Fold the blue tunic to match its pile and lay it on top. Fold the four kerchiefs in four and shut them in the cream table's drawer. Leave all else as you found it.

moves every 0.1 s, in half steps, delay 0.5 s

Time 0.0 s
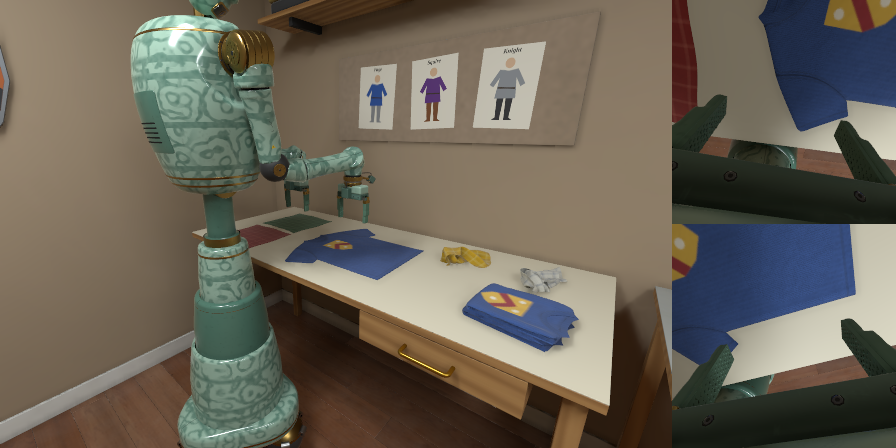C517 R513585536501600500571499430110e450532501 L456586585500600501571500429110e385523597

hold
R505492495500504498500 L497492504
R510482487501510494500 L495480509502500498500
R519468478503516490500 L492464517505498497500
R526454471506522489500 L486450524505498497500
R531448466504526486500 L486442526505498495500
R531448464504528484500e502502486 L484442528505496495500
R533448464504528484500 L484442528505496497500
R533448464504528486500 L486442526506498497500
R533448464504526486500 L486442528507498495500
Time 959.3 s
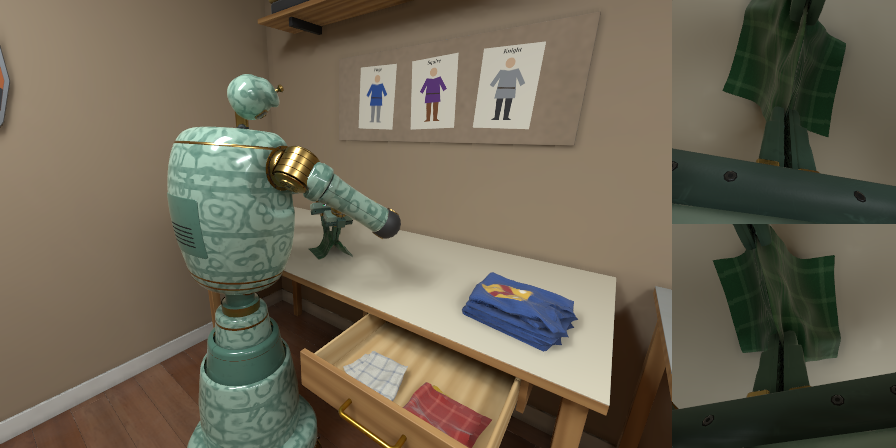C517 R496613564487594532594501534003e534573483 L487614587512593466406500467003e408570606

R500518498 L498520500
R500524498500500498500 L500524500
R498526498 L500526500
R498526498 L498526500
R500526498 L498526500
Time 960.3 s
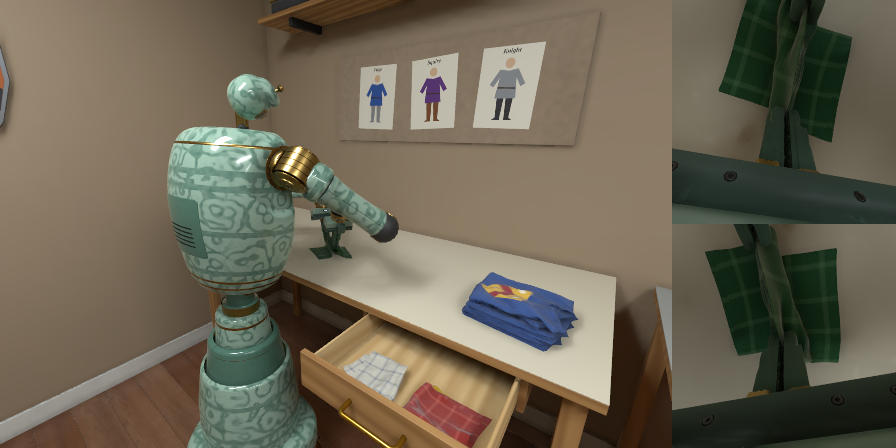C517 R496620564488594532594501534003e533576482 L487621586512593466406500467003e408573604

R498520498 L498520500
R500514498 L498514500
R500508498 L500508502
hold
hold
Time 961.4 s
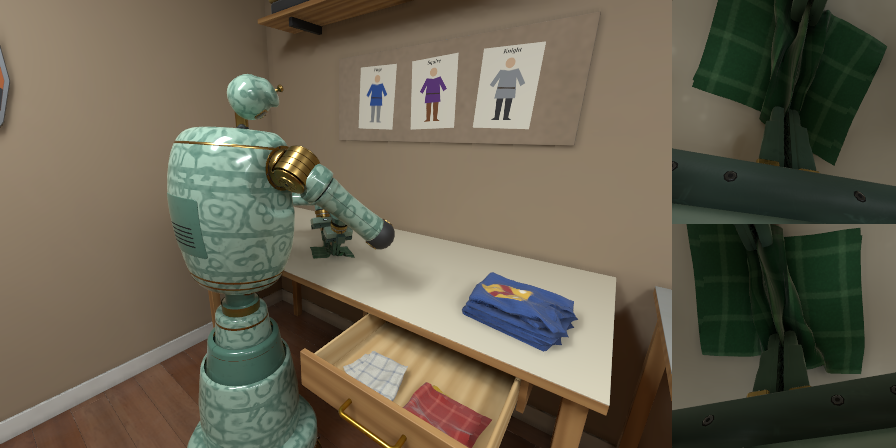C517 R496630564489594533594500534003e530581479 L487631586512593466406500466003e408577600

R492498503500500500504
R492498503
R494498503
hold
hold
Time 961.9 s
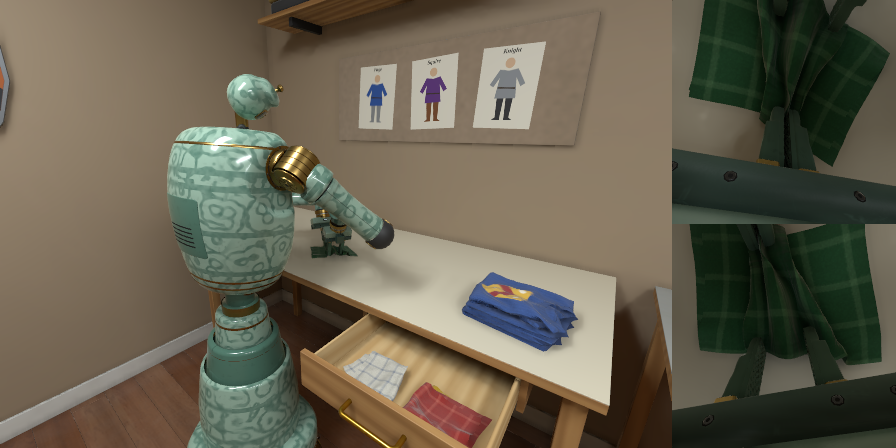C517 R495630564489594532594500533040e529581480 L487631586512593466406500466003e408577600

hold
R500500502500500500497
R499500506
R499500508500498500497
R499500506
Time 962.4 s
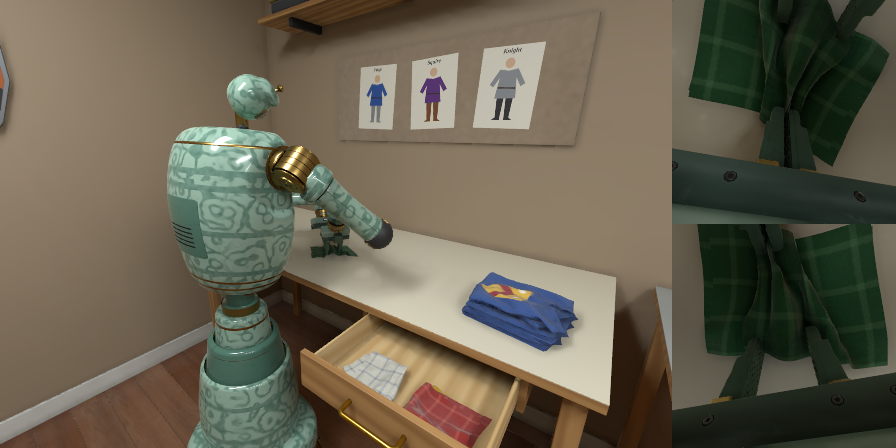C517 R494629565489594532594500533044e529581481 L487631586512593466406500466003e408577600

R499500504
hold
hold
R500500500500500500495
hold
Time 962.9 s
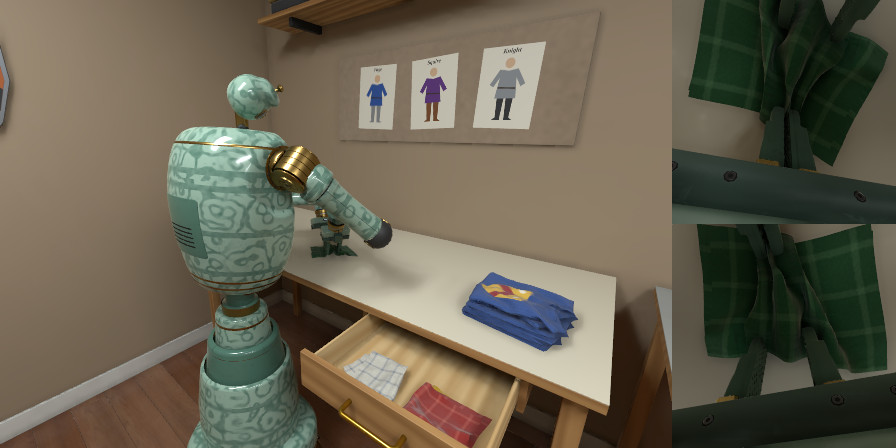C517 R494630566489594532594500534038e528581482 L487631586512593466406500466003e408577600

hold
hold
R500500500500500500492
hold
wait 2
R500500500500500500493
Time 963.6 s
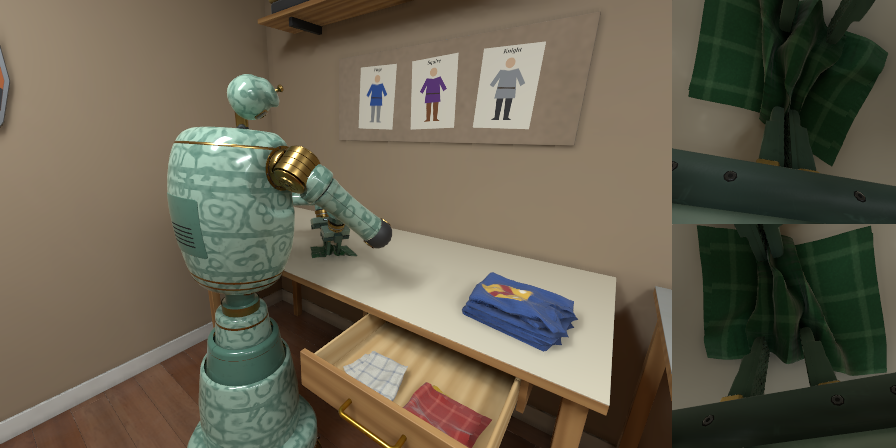C517 R494630566489594532594500534033e528581483 L487631586512593466406500466003e408577600

hold
hold
hold
R500498500500500500493
hold
R500500500
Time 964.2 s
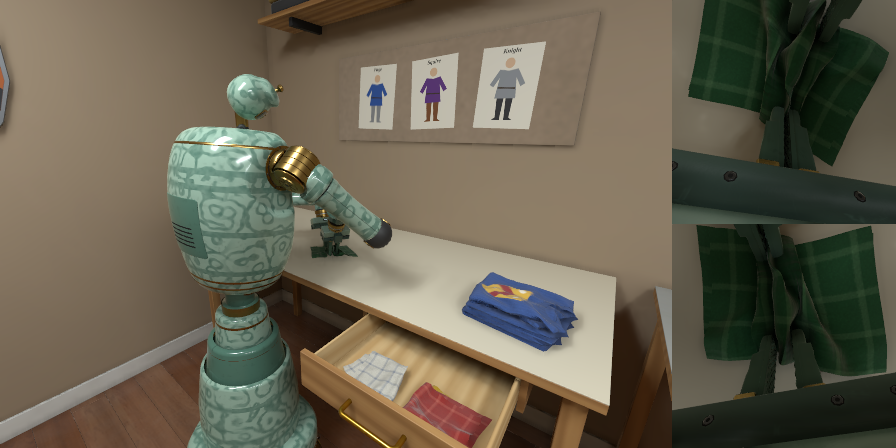C517 R494630566489594532594500534018e528581483 L487631586512593466406500466003e408577600

hold
hold
R498500500500500500497
hold
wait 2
R500500500500500500495
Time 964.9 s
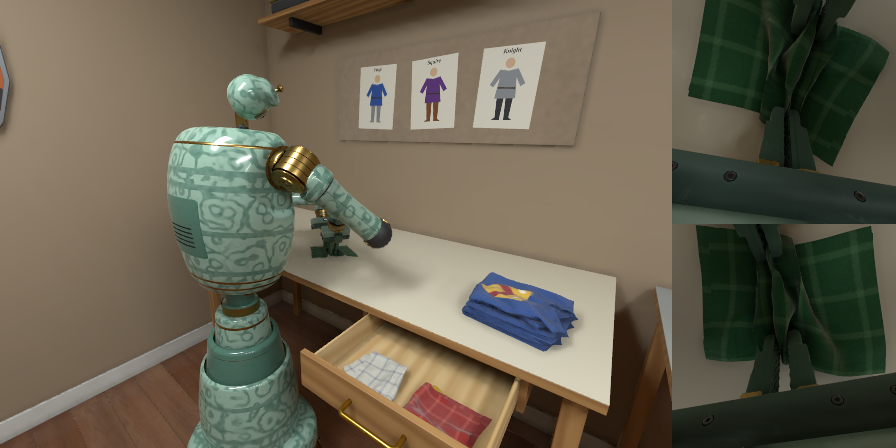C517 R494630566489594532594500534011e528581483 L487631586512593466406500466003e408577600

hold
hold
hold
hold
hold
hold
